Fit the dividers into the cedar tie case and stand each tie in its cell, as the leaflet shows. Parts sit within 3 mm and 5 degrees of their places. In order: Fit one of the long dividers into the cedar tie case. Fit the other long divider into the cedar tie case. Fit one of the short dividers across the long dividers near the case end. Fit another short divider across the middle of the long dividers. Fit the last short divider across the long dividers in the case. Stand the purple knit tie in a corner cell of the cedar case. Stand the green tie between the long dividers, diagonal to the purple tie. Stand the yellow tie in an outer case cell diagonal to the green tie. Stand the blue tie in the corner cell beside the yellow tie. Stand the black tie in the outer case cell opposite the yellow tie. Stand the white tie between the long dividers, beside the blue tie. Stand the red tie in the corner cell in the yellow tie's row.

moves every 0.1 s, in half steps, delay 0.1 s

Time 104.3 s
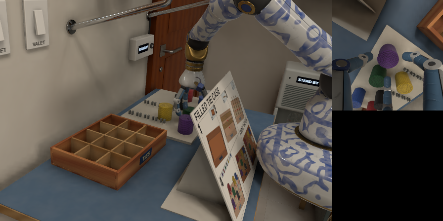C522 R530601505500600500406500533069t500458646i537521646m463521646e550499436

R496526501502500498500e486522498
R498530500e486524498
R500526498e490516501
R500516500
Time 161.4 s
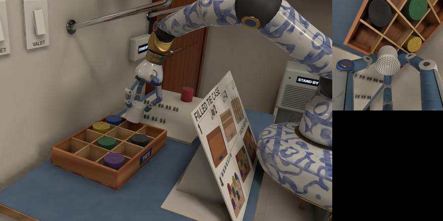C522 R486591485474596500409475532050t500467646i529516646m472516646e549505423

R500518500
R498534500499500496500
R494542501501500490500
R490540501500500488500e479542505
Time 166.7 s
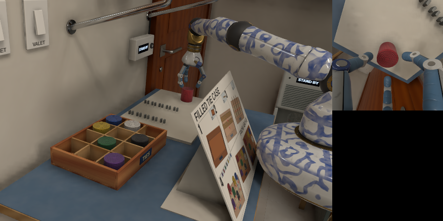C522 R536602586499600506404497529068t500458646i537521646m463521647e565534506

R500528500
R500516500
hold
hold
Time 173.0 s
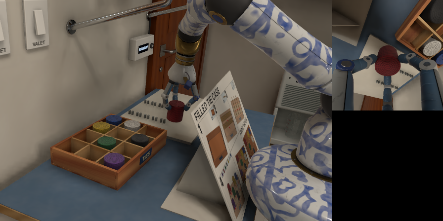C522 R516590487495599514407490536049t500467646i529516646m472516645e531503405

R443504405503504504500e512504417
R438504408501502504500e513508425
R432504411e511512438
R425502420496496503500e506514457
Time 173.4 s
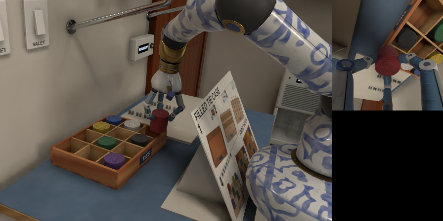C522 R503591467493598516408487538049t500467646i529516646m472516645e534503386

R418500427492492501500e500516474
R410498437488490500500e491518497
R403498448486488500500e482522517
R397496463486490500500e473528536
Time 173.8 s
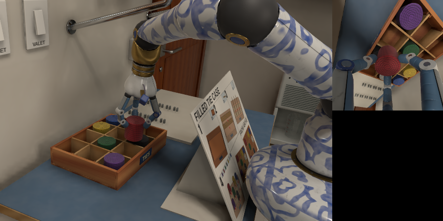C522 R484591451492599510406489533049t500467646i529516646m472516645e534507380

R391496476486492500500e464538556
R387498487486494498500
R388498494488496498500
R403498500490496501500
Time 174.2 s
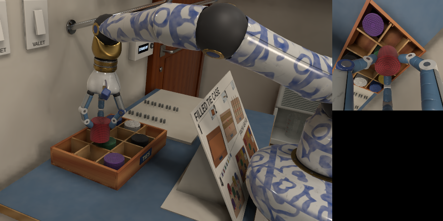C522 R461591446495600501404495529049t500467646i529516646m472516645e526516391

R419500502490498503500
R442506503492500503500
R460510506494500503500
R481508505496498503500
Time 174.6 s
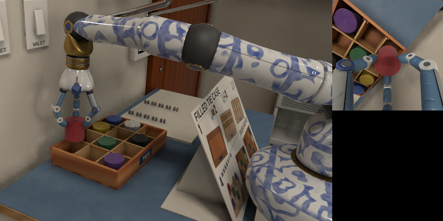C522 R445592445496600496404497528049t500467646i529516646m472516645e521528411

hold
R498498502
Rt500522491i475481486
hold
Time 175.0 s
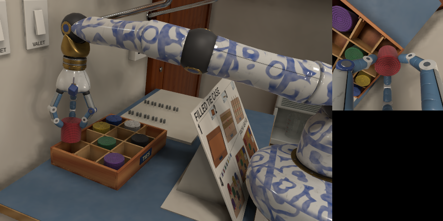C522 R444593445495600494404497527049t500467646i529516646m472516645e521531416

hold
Rt500524491i473482486m525483488
R502508500t500525490i472481485m526483487
R504524499
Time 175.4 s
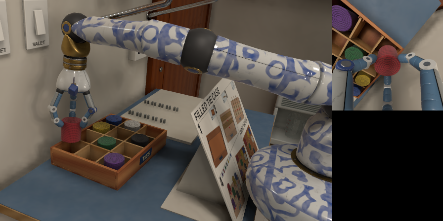C522 R444593445495600494404497527049t500467646i529516645m472516645e521531416

R504536497502500500500
R502542498506500499500
R499540496508500497500
R499534494510500497500
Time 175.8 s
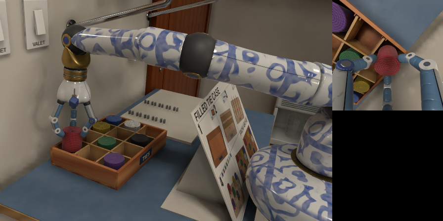C522 R444601445496600497404497527049t500467646i529515645m473516645e520533413

R497526494510500497500t500524490i473482485m525483487
R499522496508500499500
R500518500504500499500t500513496i486490494m513491495
Rt500501500i500500501m501500500
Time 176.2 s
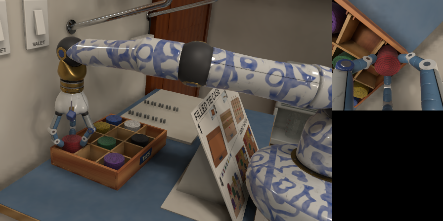C522 R444607444498600503404497527049t500467646i529516645m472516645e520537411

R500500500t500499500i501500500m499500500
Rt500499500i501501500m499501500
Rt500498500i501501500m499500500
Rt500498500i502501500m498501500
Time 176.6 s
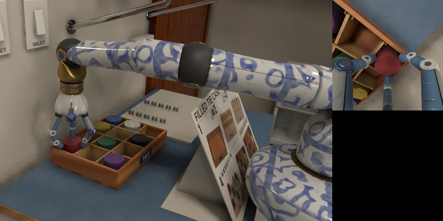C522 R444608444498600503404497527054t500464646i531517646m471517646e520538411

Rt500497500m498501500
Rt500498500m498501500
Ri501501500m497502500
Ri501502500
Rt500499500
hold
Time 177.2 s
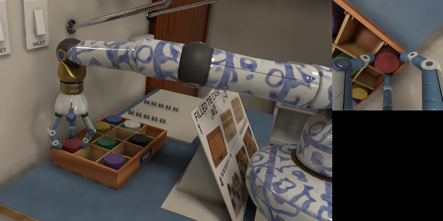C522 R444608444498600503404497527061t500461646i533519646m467519646e520538411

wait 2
R498500500502500498500
R496500503
R496502503
R496500503
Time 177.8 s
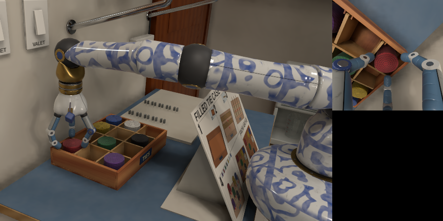C522 R443608444499600504404498527062t500461646i534519646m467519646e520539413

R496498501
R496498503
R496500501
hold
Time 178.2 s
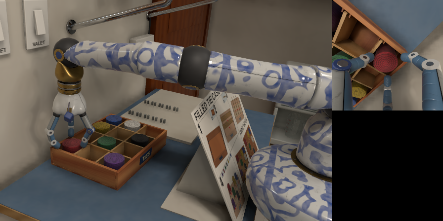C522 R443608445499600504404498527062t500460646i534519646m467519646e520540415

Rm499500501
Rt500501501
R502500500
R504500499
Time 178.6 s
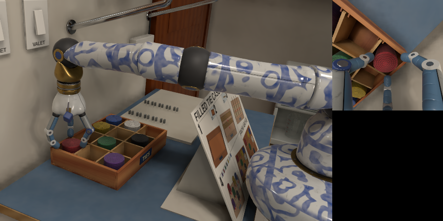C522 R442608445499600504404498527063t500460646i534519646m466520647e520541416

hold
hold
Rt500500499
hold
R502496500
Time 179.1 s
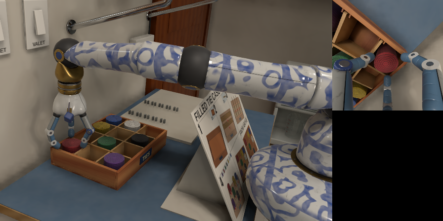C522 R443608445499600503404498527063t500461647i534519646m466519647e520540415

R502486500
R502474500
R502468500
R506464499t500497500i503502500m498502499
